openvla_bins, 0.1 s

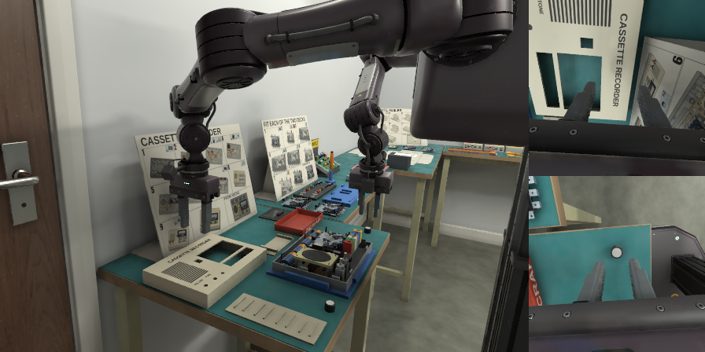R 302 101 1017, 6 92 38, 87 14 -47, 30. L -162 115 824, -3 97 24, -87 -14 47, 53. Base. Camera 1183, 3 -97 -24

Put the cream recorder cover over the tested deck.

128 128 128 128 128 128 70 128 133 129 128 128 128 141 128 128 128
